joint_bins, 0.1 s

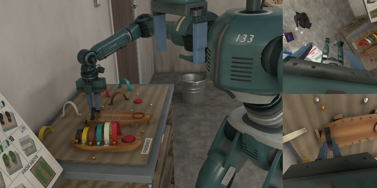R joints 74 92 -88 102 -92 76 -39, 349 -507 76, 0 0 -100, -76 65 0, 16. L joints 149 31 -116 91 -41 98 -128, 390 146 444, 0 0 -100, 0 -100 0, 110. Torso joints 365. Base. Camera 745 638 605, -44 -81 -38, -86 50 -7

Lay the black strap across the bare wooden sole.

128 128 128 128 128 127 128 27 128 128 128 128 128 128 128 255 128 128 128 128
